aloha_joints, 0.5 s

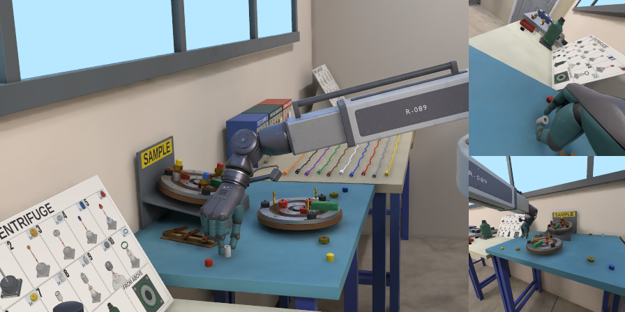R joints -10 77 101 36 -62 -73, 632 212 873, 0 0 -100, 34 94 0, 9, tips 15 28 122, 15 69 123, 6 36 87, -8 32 79, -18 33 70. Torso joints 700. Base. Camera 225 1530 1369, 27 -94 -21, -96 -27 -4
[-0.180, 1.350, 0.101, 0.633, -1.078, -1.273, 0.10, 0.015, 0.028, 0.122, 0.015, 0.069, 0.123, 0.006, 0.036, 0.087, -0.008, 0.032, 0.079, -0.018, 0.033, 0.070, 0.700, 0.000, 0.000, 0.000]

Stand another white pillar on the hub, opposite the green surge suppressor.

[-0.180, 1.350, 0.101, 0.633, -1.078, -1.273, 0.00, 0.014, 0.036, 0.122, 0.016, 0.063, 0.123, 0.006, 0.036, 0.086, -0.009, 0.031, 0.077, -0.017, 0.032, 0.070, 0.700, 0.000, 0.000, 0.000]
